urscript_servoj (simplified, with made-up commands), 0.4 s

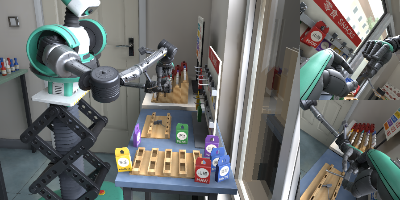R joints 76 35 -65 100 105 -70 -33, 430 19 234, -11 13 -98, -5 99 14, 6, tips 16 32 124, 16 62 125, 7 45 63, -10 43 56, -22 42 51. L joints 0 31 -14 107 -38 39 143, 440 73 196, -3 -100 3, -91 1 -42, 8, tips 15 -31 124, 16 -63 125, 6 -44 75, -10 -40 66, -22 -39 59. Torso joints 255. Base. Camera 528 -1213 583, -11 94 -33, 99 11 0
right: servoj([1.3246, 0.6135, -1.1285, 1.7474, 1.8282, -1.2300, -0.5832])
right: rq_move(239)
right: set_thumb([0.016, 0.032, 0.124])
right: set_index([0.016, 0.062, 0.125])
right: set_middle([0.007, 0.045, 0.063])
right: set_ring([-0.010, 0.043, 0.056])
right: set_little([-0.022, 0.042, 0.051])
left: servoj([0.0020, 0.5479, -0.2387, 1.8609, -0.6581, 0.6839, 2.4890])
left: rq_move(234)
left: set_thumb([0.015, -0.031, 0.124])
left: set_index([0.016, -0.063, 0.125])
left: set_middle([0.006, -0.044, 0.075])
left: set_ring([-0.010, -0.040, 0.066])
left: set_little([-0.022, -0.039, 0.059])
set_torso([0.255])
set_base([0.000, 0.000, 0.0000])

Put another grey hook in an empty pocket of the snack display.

right: rq_move(255)
right: set_thumb([0.017, 0.044, 0.120])
right: set_index([0.017, 0.051, 0.121])
right: set_ring([-0.010, 0.043, 0.055])
left: servoj([0.0086, 0.5137, -0.3014, 1.9084, -0.6966, 0.5603, 2.4806])
left: set_index([0.015, -0.064, 0.125])
left: set_middle([0.006, -0.043, 0.075])
left: set_ring([-0.010, -0.041, 0.067])
left: set_little([-0.021, -0.039, 0.059])
